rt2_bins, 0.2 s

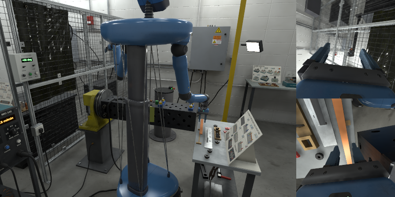R 467 -332 68, -4 -1 -100, -24 97 0, 40. L 346 677 670, 46 78 -42, -86 50 0, 94. Base. Camera -1107 -709 791, 81 50 -31, 53 -85 1

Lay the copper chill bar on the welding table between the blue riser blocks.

0 128 128 112 128 128 128 146 128 128 128 128 128 128 0 128 128 128
